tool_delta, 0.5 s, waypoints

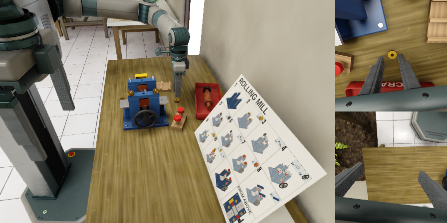R -219 285 316, 0 100 0, 2 0 100, 128. L 43 564 865, -1 100 0, -8 0 100, 32. Base. Camera 1424, 0 62 79, 100 0 0

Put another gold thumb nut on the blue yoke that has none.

R500499500 L500503546499499493500 B500500500
